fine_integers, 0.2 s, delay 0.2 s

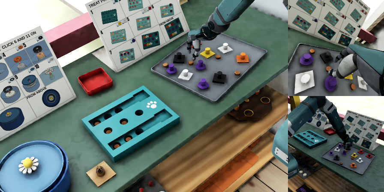R 696 -8 875, 6 20 -98, 95 -32 0, 17, tips 15 24 124, 15 70 125, 7 44 74. Camera -222 764 1785, 63 -36 -68, -57 -82 -9
69594,-796,87514,-24409,-17541,-2571,1734,1494,2432,12418,1549,6961,12539,653,4370,7376

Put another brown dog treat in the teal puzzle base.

69604,-1110,87216,-24435,-17546,-2538,1747,1508,2415,12418,1544,6960,12535,651,4373,7391
